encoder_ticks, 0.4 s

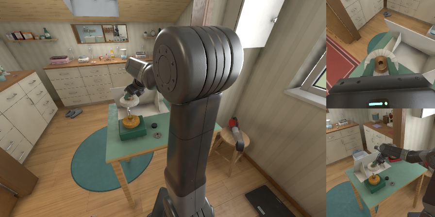R joints -46 15 81 30 48 135, 421 409 279, 14 68 -72, 98 -21 0, 35. Torso joints 394. Base. Camera -86 29 613, 78 26 -57, 32 -95 0
1527,2221,2973,2387,2597,3580,35,394,0,0,2048

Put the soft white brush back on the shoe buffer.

1511,2235,2998,2403,2562,3556,25,394,0,0,2048
